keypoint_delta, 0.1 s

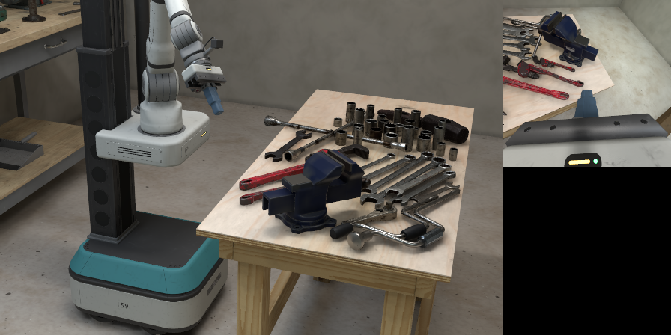R -72 586 1714, 40 70 -59, -62 -26 -74, 0. Camera 808, 1 40 92, 100 -3 0

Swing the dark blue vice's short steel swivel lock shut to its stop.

R551514476493515514489512506
